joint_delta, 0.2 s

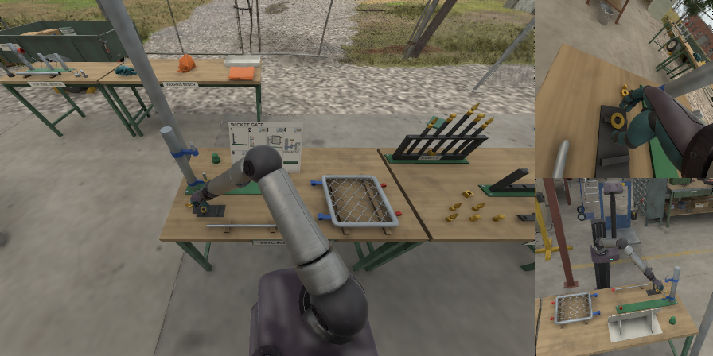R joints -31 66 21 76 -1 6 -32, 486 482 819, 0 0 -100, 41 91 0, 48, tips 15 16 124, 24 78 125, 6 78 125, -10 40 66, -21 39 60. Torso joints 730. Base. Head 0 50. Camera 20 156 1611, 64 0 -77, 0 -100 0

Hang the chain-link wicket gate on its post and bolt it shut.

R504519507492494493492501t500500500i500501500m500500500r500500500l500500500 B500500500 E500500
